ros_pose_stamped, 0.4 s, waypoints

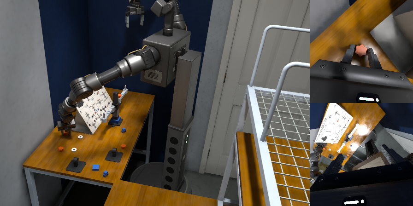R 329 -81 1481, 0 0 -100, -40 -92 0, 110. L 539 433 824, 33 -27 -90, -63 -78 0, 39. Base. Camera -619 1626 2013, 35 -79 -50, -89 -44 7
right_pose: {position: {x: 0.3293, y: -0.0806, z: 1.4812}, orientation: {x: -0.979, y: 0.206, z: 0.000, w: 0.002}}
right_gripper: {position: 0.1100}
left_pose: {position: {x: 0.5386, y: 0.4334, z: 0.8237}, orientation: {x: 0.920, y: -0.326, z: 0.206, w: 0.073}}
left_gripper: {position: 0.0391}
base: {forward: 0.0000, left: 0.0000, turn_left: 0.000}

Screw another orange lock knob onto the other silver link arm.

right_pose: {position: {x: 0.3297, y: -0.0802, z: 1.4811}, orientation: {x: -0.979, y: 0.206, z: 0.000, w: 0.002}}
left_pose: {position: {x: 0.5390, y: 0.4334, z: 0.8289}, orientation: {x: 0.920, y: -0.326, z: 0.206, w: 0.073}}
left_gripper: {position: 0.0000}
base: {forward: 0.0002, left: 0.0000, turn_left: 0.000}
